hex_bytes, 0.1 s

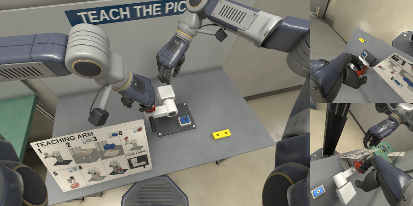R 59 400 371, 0 100 0, -72 0 -70, 28, tips 15 25 124, 24 68 126, 6 68 126, -10 40 66, -22 39 59. L -60 388 240, -28 93 22, -96 -28 -3, 24, tips 15 -28 124, 24 -66 125, 6 -67 124, -10 -40 65, -22 -39 59. Base. Head 0 57. Camera 789, 0 84 54, 100 0 0

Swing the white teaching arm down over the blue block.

7DC7728027FE804966B6780080080080080080080080080080080080080080080085671785A77E7A2807B67800800800800800800800800800800800800800800800800800800800800
